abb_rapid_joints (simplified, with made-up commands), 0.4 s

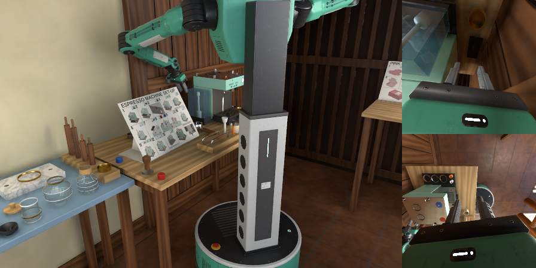R joints 126 72 -117 123 -77 90 -87, 455 -358 508, 0 0 -100, -70 -71 0, 40. L joints 66 45 -95 90 -102 39 -13, 635 186 186, 26 -41 -87, 85 53 0, 42. Torso joints 816. Base. Camera -1308 605 628, 90 -25 -35, -27 -96 -2
T_ROB_R: MoveAbsJ [125.9,71.6,-117.3,123.0,-77.4,89.8,-86.5], v10, fine, tool0;
T_ROB_R: g_MoveTo 39.5;
T_ROB_L: MoveAbsJ [66.0,44.8,-95.3,89.8,-101.6,39.5,-12.6], v10, fine, tool0;
T_ROB_L: g_MoveTo 42.0;
Set_torso [815.9];
Set_base [0.0,0.0,0.0];

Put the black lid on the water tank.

T_ROB_R: MoveAbsJ [125.8,71.6,-117.3,123.1,-77.4,89.8,-86.5], v10, fine, tool0;
T_ROB_L: MoveAbsJ [60.0,33.1,-95.2,72.7,-100.1,33.1,-17.5], v300, fine, tool0;
Set_base [-0.1,0.1,0.0];
